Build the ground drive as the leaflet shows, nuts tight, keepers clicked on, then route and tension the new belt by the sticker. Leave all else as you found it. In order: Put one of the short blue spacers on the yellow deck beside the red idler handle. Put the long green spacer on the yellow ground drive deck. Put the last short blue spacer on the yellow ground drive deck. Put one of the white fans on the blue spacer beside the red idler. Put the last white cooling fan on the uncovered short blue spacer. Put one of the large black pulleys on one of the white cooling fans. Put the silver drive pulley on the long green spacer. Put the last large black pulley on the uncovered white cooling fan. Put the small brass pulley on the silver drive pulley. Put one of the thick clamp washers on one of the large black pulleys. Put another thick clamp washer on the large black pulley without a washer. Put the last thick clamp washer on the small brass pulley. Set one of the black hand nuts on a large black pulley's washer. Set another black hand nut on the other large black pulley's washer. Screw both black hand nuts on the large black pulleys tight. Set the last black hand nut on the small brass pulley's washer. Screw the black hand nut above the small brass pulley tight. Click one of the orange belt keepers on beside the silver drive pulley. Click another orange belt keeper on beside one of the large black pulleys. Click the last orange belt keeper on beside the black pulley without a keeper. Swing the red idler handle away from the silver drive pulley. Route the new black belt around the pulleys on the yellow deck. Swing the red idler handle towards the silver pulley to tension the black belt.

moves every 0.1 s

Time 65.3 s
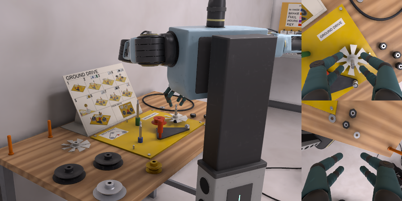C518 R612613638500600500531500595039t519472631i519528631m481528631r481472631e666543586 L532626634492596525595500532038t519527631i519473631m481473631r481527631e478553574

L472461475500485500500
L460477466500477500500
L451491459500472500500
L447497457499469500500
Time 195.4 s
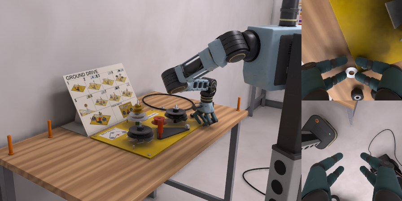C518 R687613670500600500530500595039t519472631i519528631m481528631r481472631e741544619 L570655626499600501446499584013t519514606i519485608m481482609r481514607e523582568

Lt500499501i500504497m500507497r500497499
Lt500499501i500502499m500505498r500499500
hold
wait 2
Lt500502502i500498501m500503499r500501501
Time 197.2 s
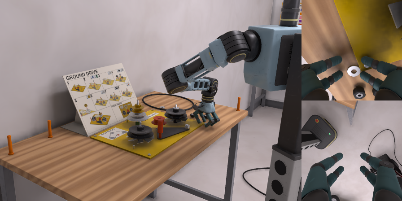C518 R687613669500600500530500595039t519472631i519528631m481528631r481472631e741544619 L571654625499600502446498584036t519526610i519473611m481473611r481526610e523581567

Lt500514506r500514505
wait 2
L496505502t500514505
L496500502497500497500
L495492502496500497500r500513504
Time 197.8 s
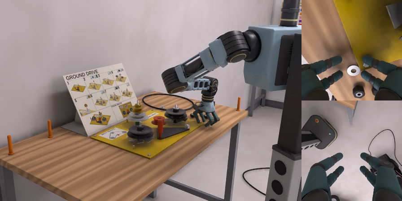C518 R687613670500600500530500595039t519472631i519528631m481528631r481472631e741544619 L571653625499600502446498584039t519529613i519473611m481473611r481529613e523581567

L495485502496501497500t500506502i500502499m500502499r500505501
L497482501t500491495i500511495m500511495r500487494
L499483500t500480488i500521488m500521488r500474484
L500489499t500475482i500526479m500526479r500467474
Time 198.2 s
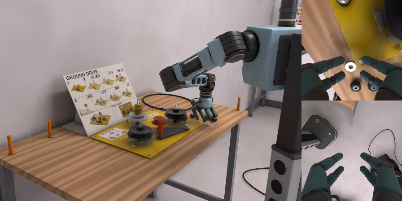C518 R686613670500600500530500595039t519472631i519528631m481528631r481472631e741544619 L569649626501600498447502585024t519523610i519483607m481482607r481521610e522579568

L499495499t500504501i500491504m500491504r500506501
Li500482510
hold
hold
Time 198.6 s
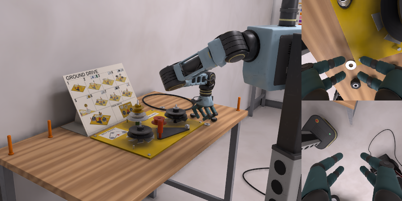C518 R686613670500600500530500595039t519472631i519528631m481528631r481472631e741544619 L569647626501600498447502585031t519525611i519478610m481477610r481522610e521579568

hold
Lr500502501
hold
hold
L501504499501499500500
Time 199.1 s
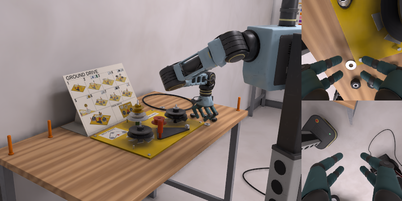C518 R686613670500600500530500595039t519472631i519528631m481528631r481472631e741544619 L569647626501600498447502585037t519527611i519474611m481474611r481527611e521579568

L503509498502499500500
L503516497502499501500
L503520497
L502520498
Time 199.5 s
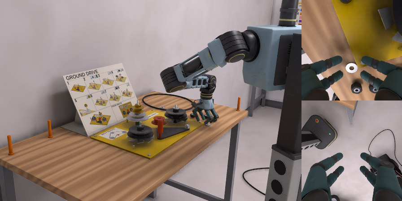C518 R686613670500600500530500595039t519472631i519528631m481528631r481472631e741544619 L570651626501600499446501584037t519527611i519474611m481474611r481527611e523581568

L501516498
L500510499
L500509498t500491499i500509498m500510498r500491499
Lt500489500r500489500
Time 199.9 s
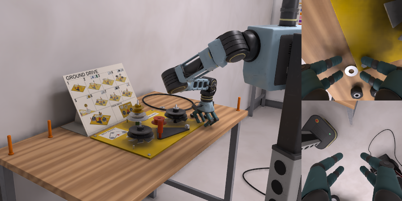C518 R686613670500600500530500595039t519472631i519528631m481528631r481472631e741544619 L570654626499600501446499584033t519524609i519475611m481475611r481524609e523582568

Lt500490500i500508498r500490500
Lt500496501i500506499m500506499r500496501
Lt500498500i500506497m500506497r500497499
Lt500492495i500516488m500516488r500487491
